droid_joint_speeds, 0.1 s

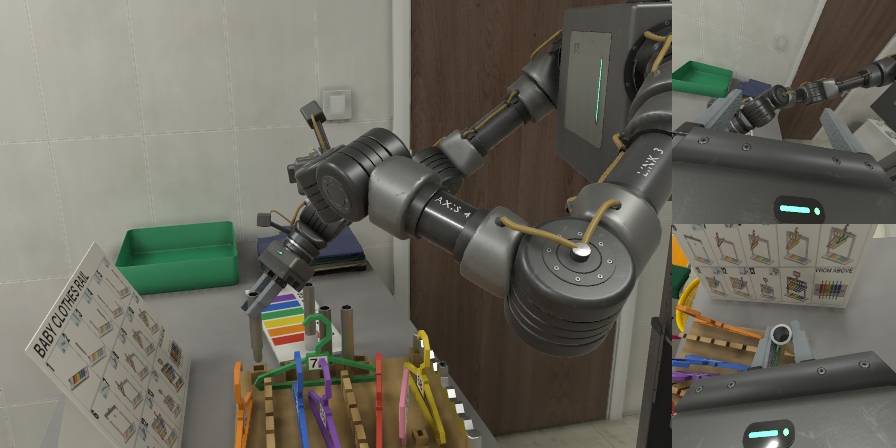R joints 48 0 -54 64 -25 -46 -127, 691 80 1003, 62 39 -68, 54 -84 0, 21. L joints 47 47 -37 105 -46 33 -113, 522 142 1274, 5 -100 -8, -99 -6 12, 110. Torso joints 915. Base. Camera 441 1081 1472, 9 -95 -30, -100 -9 -3

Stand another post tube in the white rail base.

[-0.13, 0.29, 0.42, 0.36, -0.39, -0.04, -0.11, 1.00, -0.01, 0.00, 0.00, 0.01, 0.00, -0.01, -0.01, 0.00, 0.006, 0.000, 0.000, 0.00]
